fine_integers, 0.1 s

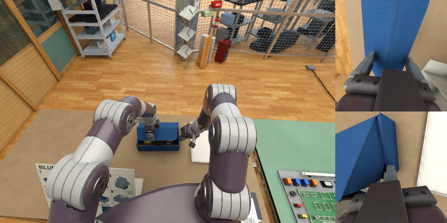R 442 -237 88, 25 38 -89, -21 -88 -43, 0. L 492 -76 164, 12 -4 -99, -95 29 -13, 87. Base. Camera 13 -23 910, 61 -18 -77, -29 -96 0
44195,-23692,8822,-26830,3564,-2764,0,49207,-7561,16369,-18252,24573,-1571,8658,0,0,0

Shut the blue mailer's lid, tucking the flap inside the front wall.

44207,-23645,8048,-26972,3575,-2753,0,50243,-7917,14792,-18253,24574,-1560,8648,10,4,3
